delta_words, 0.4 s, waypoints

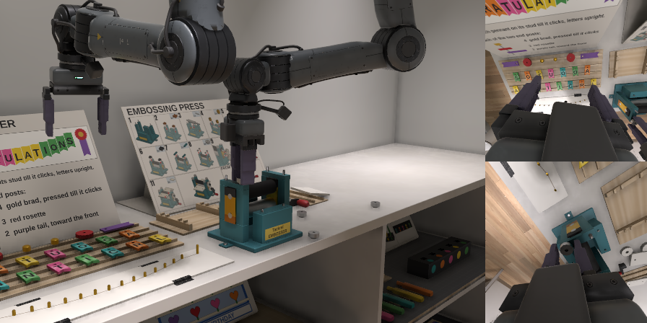R 2 260 1126, -1 100 0, -44 -1 90, 32. L -337 160 1120, -7 99 7, 88 3 46, 94. Base. Camera 413, 0 20 98, 100 -1 0

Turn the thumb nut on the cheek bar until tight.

R left 1 ccw 51 L right 0 B500500500
